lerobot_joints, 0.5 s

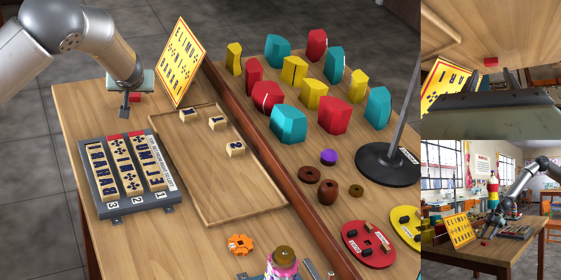R joints -5 49 35 99 50 9 83, 554 420 828, 22 67 -71, -95 32 0, 56. Torso joints 447. Base. Camera 277 -789 1643, 30 73 -62, 94 -34 5
{"j1.pos": -5.4, "j2.pos": 48.9, "j3.pos": 34.6, "j4.pos": 99.1, "j5.pos": 50.3, "j6.pos": 8.9, "j7.pos": 82.8, "grip.pos": 51, "t1.pos": 446.9, "forward.pos": 0.0, "left.pos": 0.0, "turn_left.pos": 0.0}

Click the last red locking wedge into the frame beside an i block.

{"j1.pos": -3.9, "j2.pos": 52.3, "j3.pos": 37.3, "j4.pos": 99.2, "j5.pos": 50.0, "j6.pos": 5.9, "j7.pos": 80.1, "grip.pos": 51, "t1.pos": 446.9, "forward.pos": 0.1, "left.pos": 0.0, "turn_left.pos": 0.0}
